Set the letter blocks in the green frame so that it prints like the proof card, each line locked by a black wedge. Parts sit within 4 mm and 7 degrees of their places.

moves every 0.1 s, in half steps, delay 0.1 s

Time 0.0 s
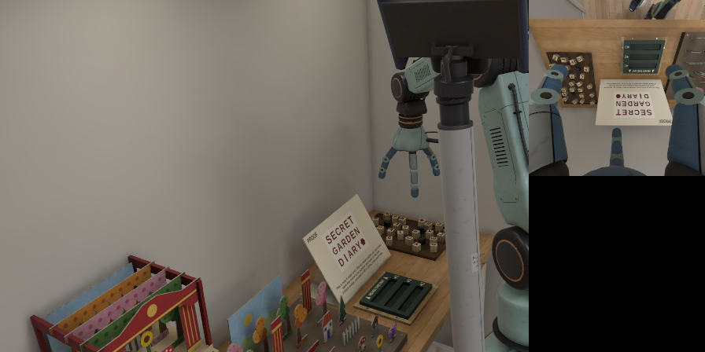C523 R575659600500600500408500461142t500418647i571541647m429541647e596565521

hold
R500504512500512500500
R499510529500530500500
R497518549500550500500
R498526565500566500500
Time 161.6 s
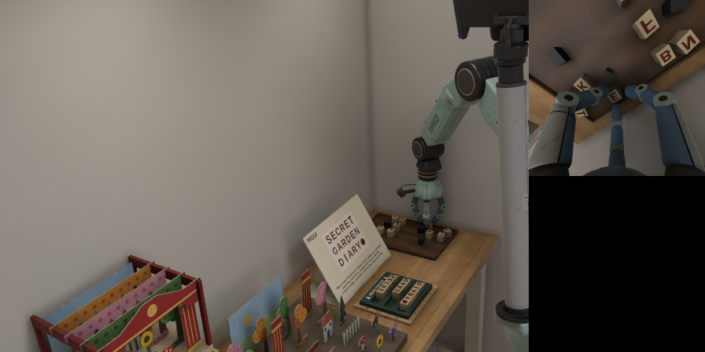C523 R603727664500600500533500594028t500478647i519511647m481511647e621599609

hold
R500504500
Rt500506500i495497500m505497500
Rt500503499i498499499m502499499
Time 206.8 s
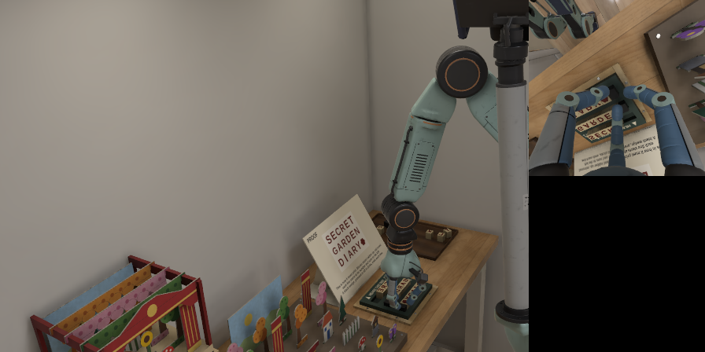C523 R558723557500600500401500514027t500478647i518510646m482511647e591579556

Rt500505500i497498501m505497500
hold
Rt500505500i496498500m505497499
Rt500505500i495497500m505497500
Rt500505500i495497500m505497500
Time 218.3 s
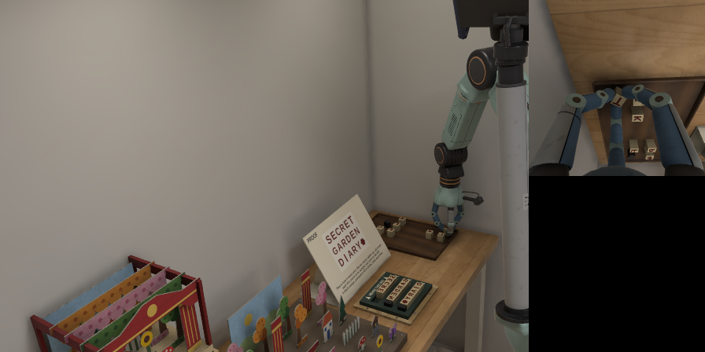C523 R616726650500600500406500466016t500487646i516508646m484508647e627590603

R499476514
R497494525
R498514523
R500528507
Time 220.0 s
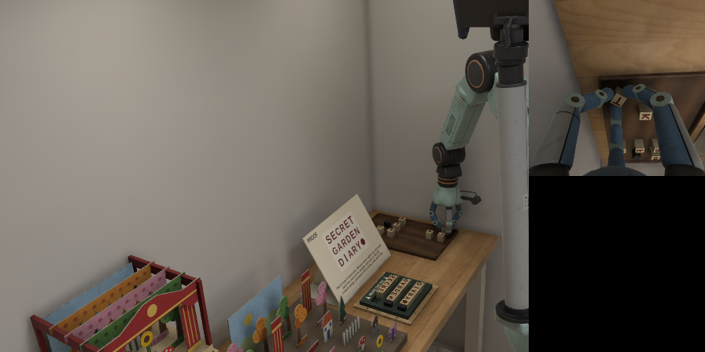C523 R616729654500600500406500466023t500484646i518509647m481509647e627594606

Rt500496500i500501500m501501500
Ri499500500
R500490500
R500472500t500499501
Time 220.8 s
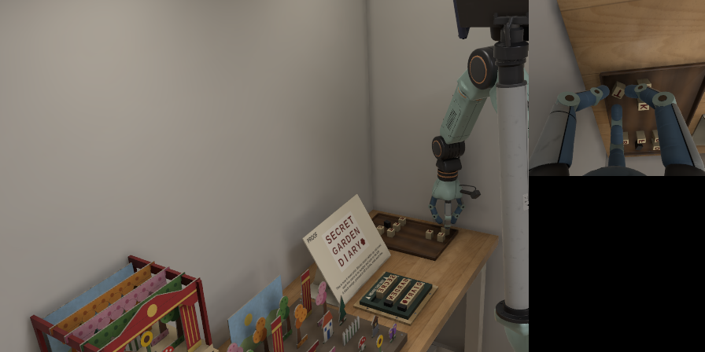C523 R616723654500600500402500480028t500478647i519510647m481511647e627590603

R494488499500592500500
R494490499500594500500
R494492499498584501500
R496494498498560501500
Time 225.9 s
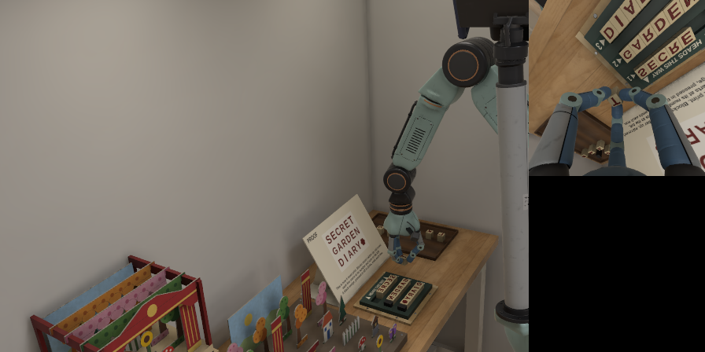C523 R565719595503600502405502531016t500482647i511506646m485510647e599580572

R422510407499482498500
R431508418499484498500
R452508441498490501500
R469504461498494501500t500505498i498498499m505494497
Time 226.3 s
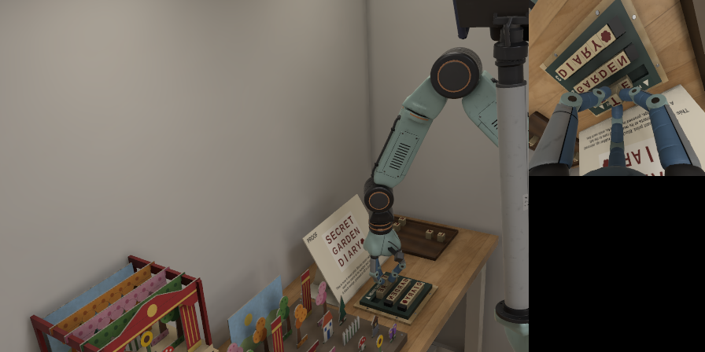C523 R549720576504600503402503520016t500482647i511506646m485510647e589583563

R484502482498496501500i499499499m505495497
R492500495
hold
R500500500
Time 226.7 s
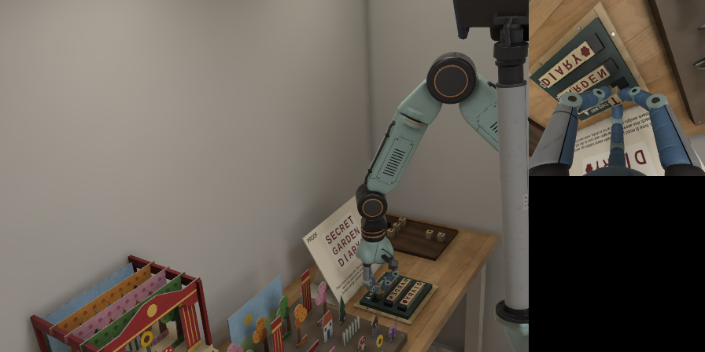C523 R546721573503600503402503517017t500482647i511507646m485510647e588584562

hold
hold
hold
R502510499502500499500
R501518497
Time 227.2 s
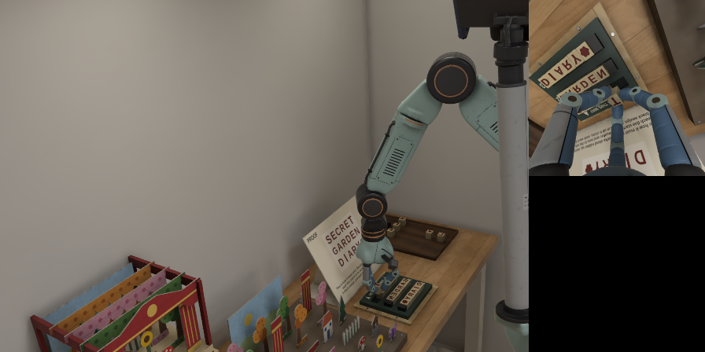C523 R546721573503600503402503517017t500482647i511507646m485510647e588584562

R501520497
R500516500
R500512500
R500510500
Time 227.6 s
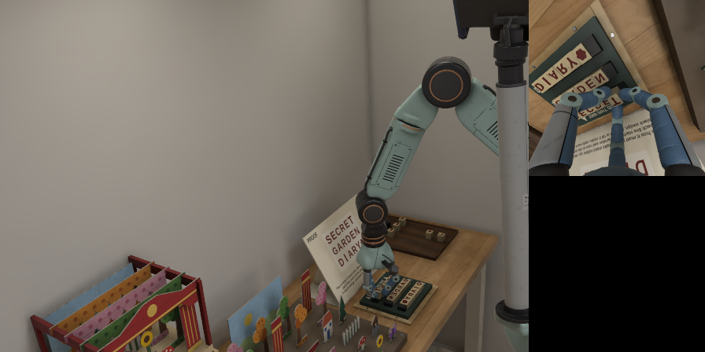C523 R546725572503600503402503517017t500482647i511507646m485510647e585586563

R500512500
R501512502
R502508503
R502504503
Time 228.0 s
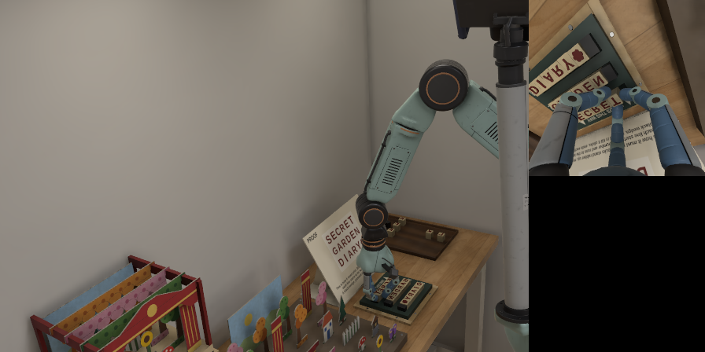C523 R546727573503600503402503517017t500482647i511507646m485510647e584588563

hold
hold
Rt500504499m503496499
Rt500501500i499500500m501499500
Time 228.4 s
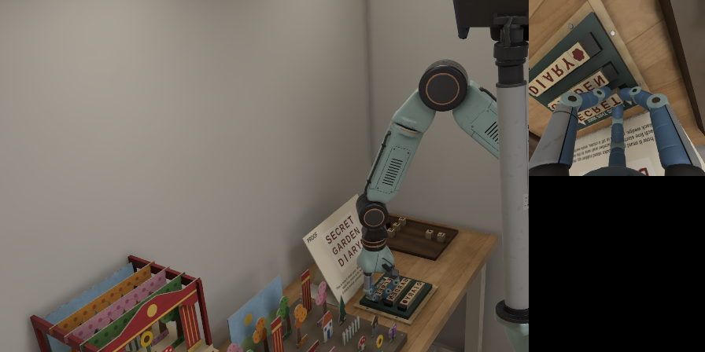C523 R546727573503600503402503517017t500482647i511506646m485510647e584588564

Rt500499500i501501500m499501500
Rt500497500i503502500m497502500
Rt500496500i504502500m496502500
Rm497501500
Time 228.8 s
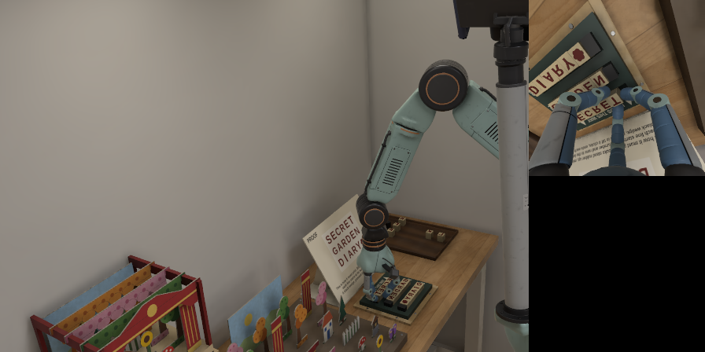C523 R546727573503600503402503517022t500479647i514508646m484512647e584588564

Rt500498500
hold
R503498501t500498500m499501500
R503482501
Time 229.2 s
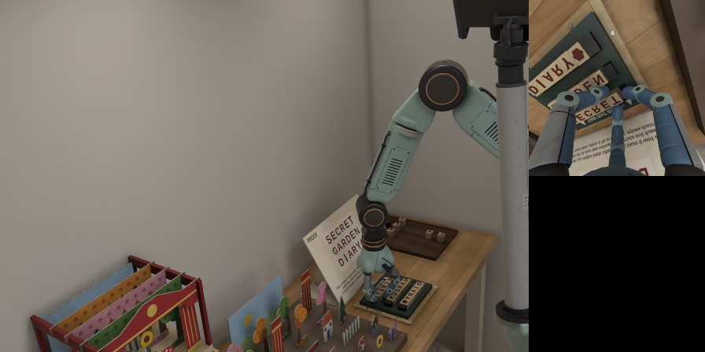C523 R546727573503600503402503517025t500478647i515509646m482512647e584588564

R504466502t500497500
R515470521t500499500i502501500m499500500
R533484546t500501500i503502500m500499500
R550492573t500502500
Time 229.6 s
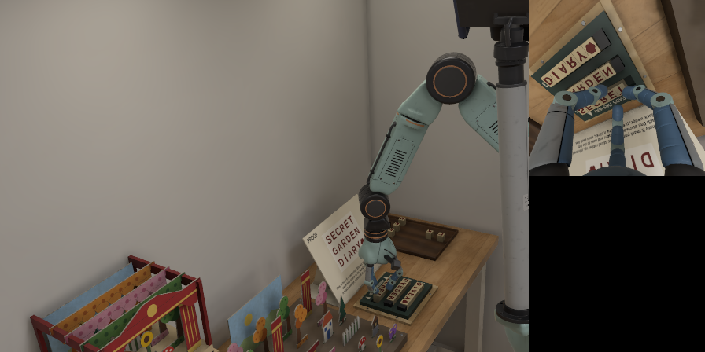C523 R550722578503600503402503517028t500476647i517510646m481513647e590584565

R561490594m500499500
R562490608498500501500m500499500
R558490617
R551492621500500500500
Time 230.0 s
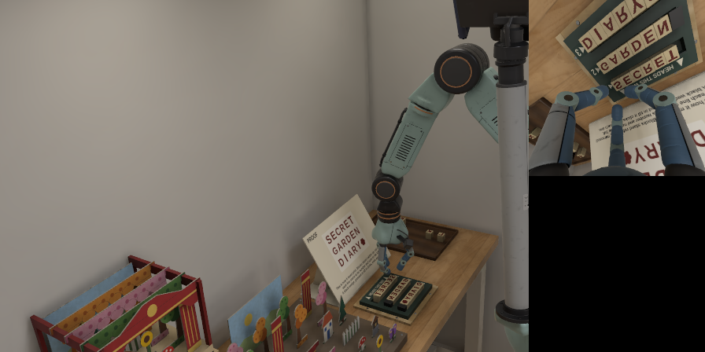C523 R563720600502600502402502517028t500478647i518511646m481511647e599582576

R544494625500500500500
R537498628
R530498632500500500500
R523500632501498502500
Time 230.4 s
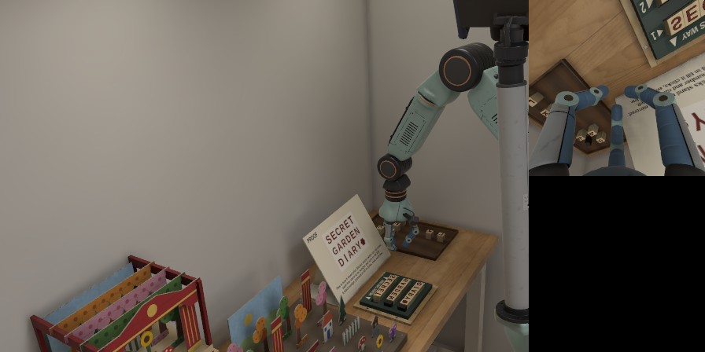C523 R571719627502600500401502517028t500478647i518511646m481511647e605586588

R518502632501492502500
R512504634500464500500
R506506632500432500500
R501506619501424502500
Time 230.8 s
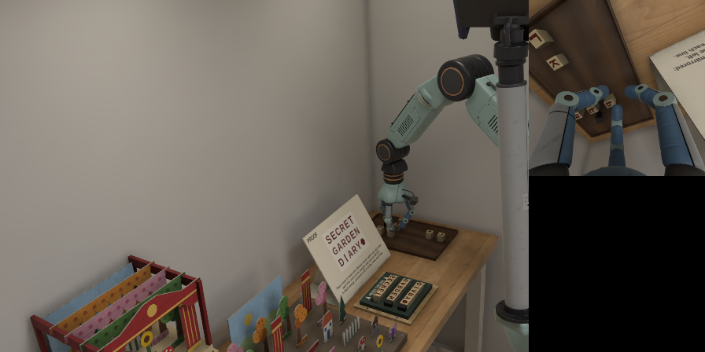C523 R574719656501600499400501490028t500478647i518511646m481511647e608598601

R500506606501432502500
R497504579503450501500
R497502549503468501500
R496500524503484501500
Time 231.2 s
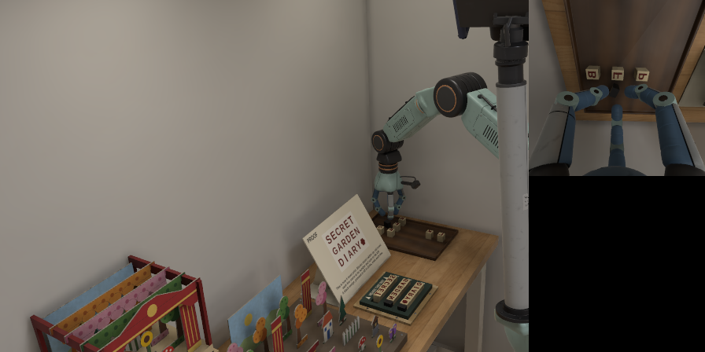C523 R574720673500600499411500454028t500478647i518511646m481511647e608609609

R499502510501494502500
hold
hold
hold
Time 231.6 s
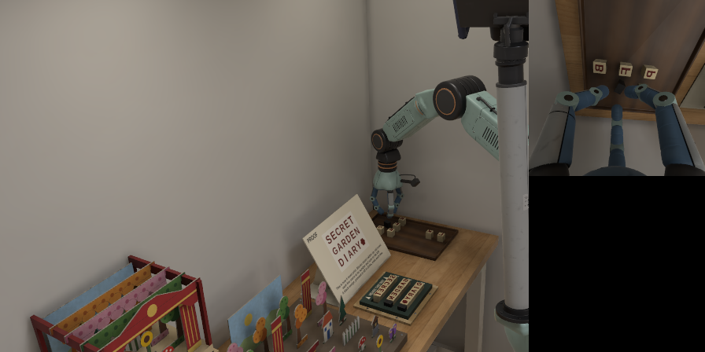C523 R574720675500600500413500451028t500478647i518511646m481511647e608610610

hold
hold
R499514498500496500500
R498530497500494500500
R499536498
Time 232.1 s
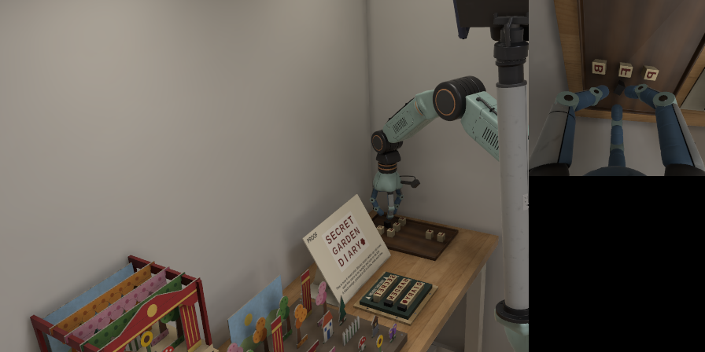C523 R574723674500600500414500449028t500478647i518511646m481511647e607612611

R500532500
R500524500
R500518500
hold
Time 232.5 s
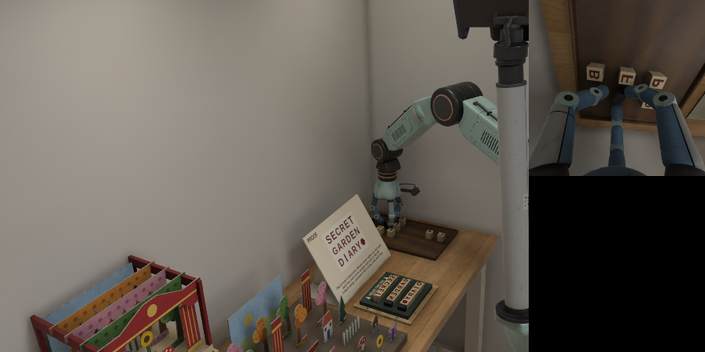C523 R574729674500600500414500449028t500478647i518511646m481511647e607615612

R500502500
Rt500505500i497498501m505497500
hold
Rt500505500i496498500m505497500
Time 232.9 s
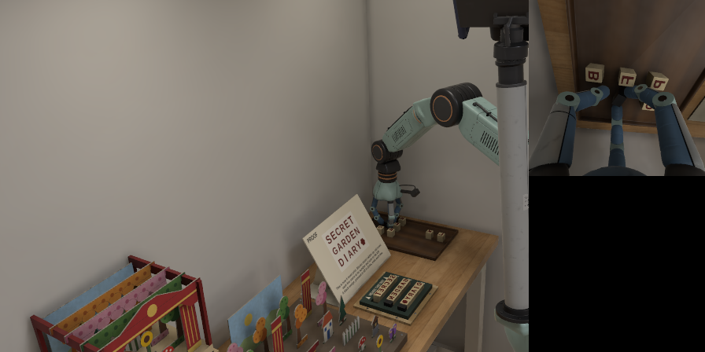C523 R574729674500600500414500449022t500482647i517510647m483510647e607615612

Rt500505500i500500499m501500500
Rt500505500m500500499
Rt500505500
Rt500505500i499500500
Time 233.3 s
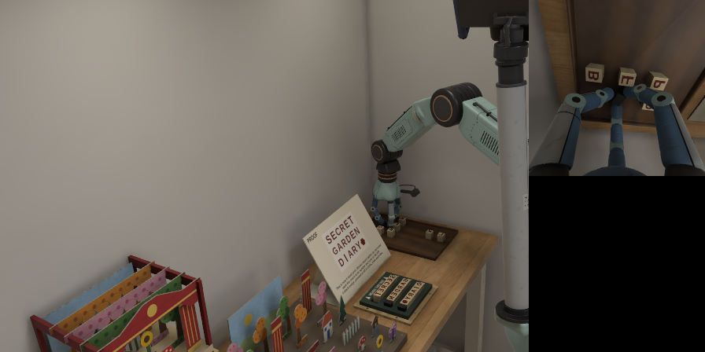C523 R574729674500600500414500449019t500487647i518510646m483509647e607615612

Rt500505500i500501500
Rt500505500
Rt500502498i496498498m504498498
Rt500502498i495497498m505498498
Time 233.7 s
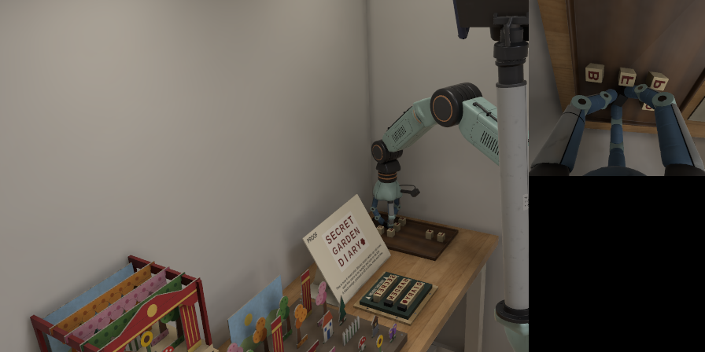C523 R574729674500600500414500449016t500492647i518511646m484509646e607615612

Rt500502498i494496498m506497498
Ri495498499m505498499
hold
hold
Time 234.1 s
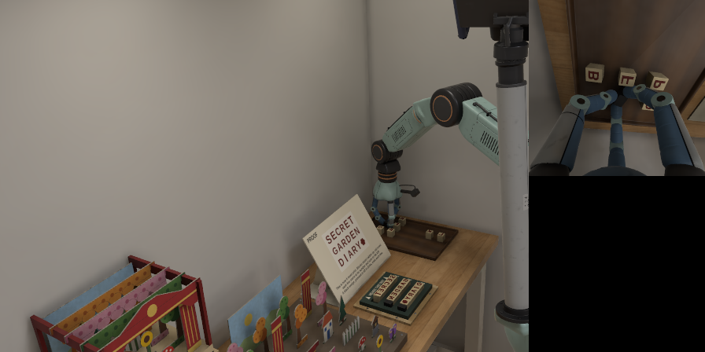C523 R574729674500600500414500449014t500492646i517509647m485508647e607615612

R500490500i495498498
R500478500
R500466500m505498498
R500462496500502500500
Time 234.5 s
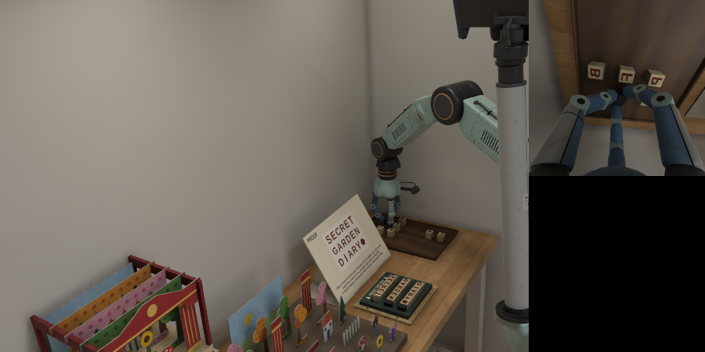C523 R574725674500600500414500449014t500492646i517509647m485508647e607613611

R500472474500514500500
R501488448499530498500i495497498m505497498
R500492420499548498500
R497492401500562500500i494497497
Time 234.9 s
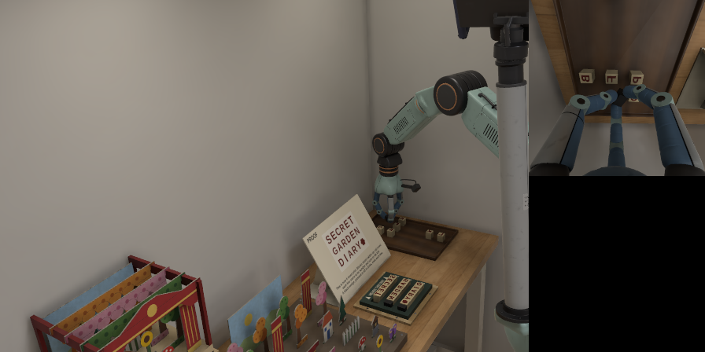C523 R574721664500600500405500469014t500492646i517509647m485507647e607603605

R496492387500570500500t500503499m506498497
R492492380499576498500
R488492378497580499500
R483494381497580499500
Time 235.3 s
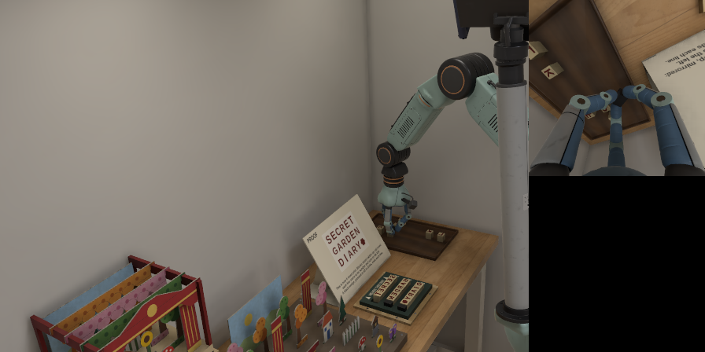C523 R572719639500600501403500524013t500492646i517509646m485507646e606590593

R479496382497582499500
R474498382498586501500
R470500382498588501500
R465500383497590499500
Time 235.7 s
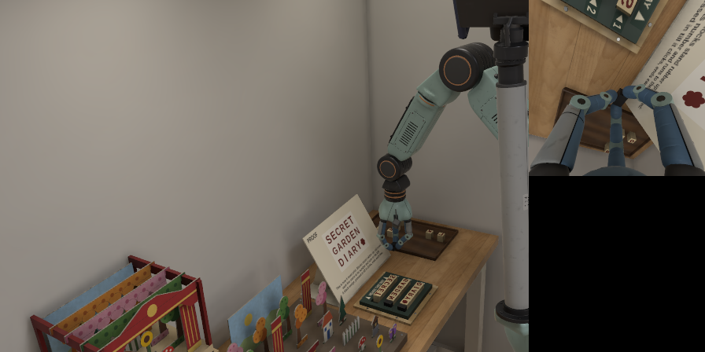C523 R567719613500600501436499577013t500492646i517509646m485507646e603583582

R458502387497590499500
R451506387498592501500
R446508390498592501500
R443508396498592501500
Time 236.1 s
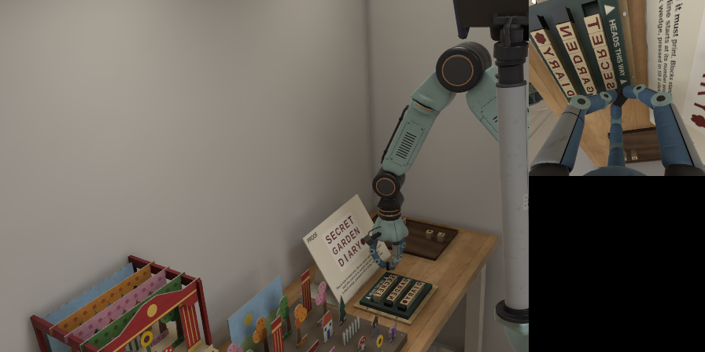C523 R556719589500600501498499600013t500492646i517509646m485507646e596581571

R442508406498586501500
R444508417498578501500
R457506442498558501500m505497498
R471506464498538501500
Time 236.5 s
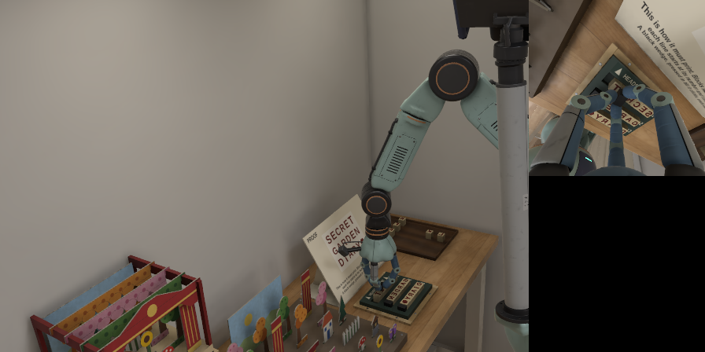C523 R545721571500600501551499586013t500492646i517509646m485507646e589583562

R485502483498520501500
R494500494
R499500498500502500500
hold
